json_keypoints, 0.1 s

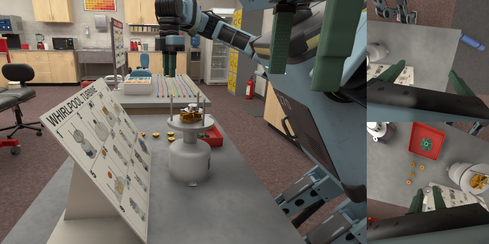R 486 -127 273, 0 0 -100, -63 78 0, 24. L 295 417 348, 0 0 -100, 0 100 0, 110. Base. Camera 408 682 375, 3 -95 -32, -100 -4 1
{"right": {"points": [485.2, -127.3, 393.1, 499.4, -144.4, 273.1, 471.6, -110.1, 273.1]}, "left": {"points": [294.6, 417.3, 468.5, 294.6, 482.4, 348.5, 294.7, 352.4, 348.4]}, "base": [0.0, 0.0, 0.000]}

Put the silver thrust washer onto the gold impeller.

{"right": {"points": [461.1, -72.4, 392.2, 472.1, -85.2, 272.2, 450.3, -58.4, 272.3]}, "left": {"points": [294.6, 417.5, 467.9, 294.6, 482.5, 347.9, 294.7, 352.5, 347.9]}}
